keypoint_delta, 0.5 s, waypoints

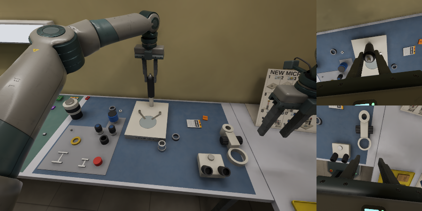R 376 366 289, 0 100 0, 100 0 -9, 60. L -40 370 631, -1 100 0, 99 1 -11, 36. Base. Camera 580, 0 66 75, 100 0 0

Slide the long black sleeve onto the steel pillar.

R500500500 L500573500492500500512500497 B500500500
